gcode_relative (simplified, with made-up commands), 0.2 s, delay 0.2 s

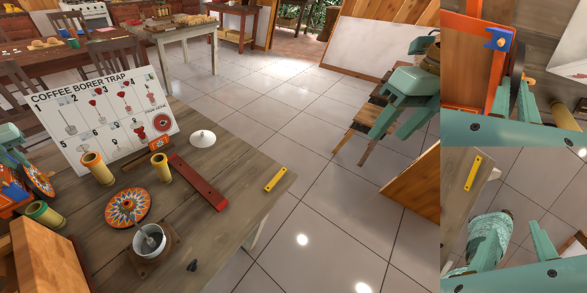R 433 -333 318, 1 0 -100, 0 -100 0, 44. L 496 585 137, 0 0 -100, 70 -71 0, 11. Base. Head 0 45. Camera 168 0 546, 71 0 -71, 0 -100 0

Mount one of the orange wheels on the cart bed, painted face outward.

T2 G91 G1 X0.3 Y0.5 Z0.0 A0.1 B-0.2 C0.0 S26.4
